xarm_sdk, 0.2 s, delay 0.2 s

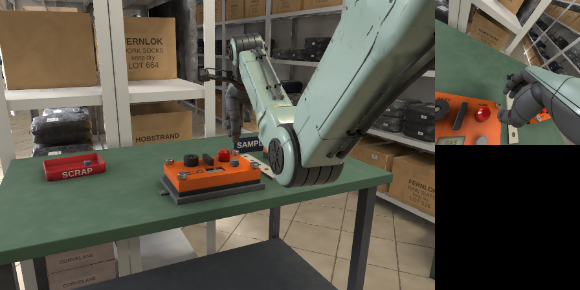R 762 -88 122, 0 0 -100, 94 -34 0, 43, tips 20 25 148, 31 88 150, 8 88 150, -13 48 79. Base. Camera -111 281 367, 90 -33 -28, -34 -94 0
arm.set_servo_cartesian([761.5, -88.1, 122.1, 179.8, 0.1, 69.9])
arm.set_gripper_position(321)
arm.move_thumb(19.5, 25.1, 148.2)
arm.move_index(30.6, 87.7, 149.7)
arm.move_middle(7.9, 87.7, 149.7)
arm.move_ring(-13.3, 48.3, 79.1)
base.move(0.0, 0.0, 0.0)

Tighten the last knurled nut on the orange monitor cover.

arm.set_servo_cartesian([735.2, -82.6, 191.9, 180.0, -0.2, 90.1])
arm.set_gripper_position(515)
arm.move_thumb(19.5, 11.5, 148.3)
arm.move_index(30.7, 100.1, 149.7)
arm.move_middle(8.0, 100.4, 149.7)
arm.move_ring(-13.3, 48.1, 79.1)
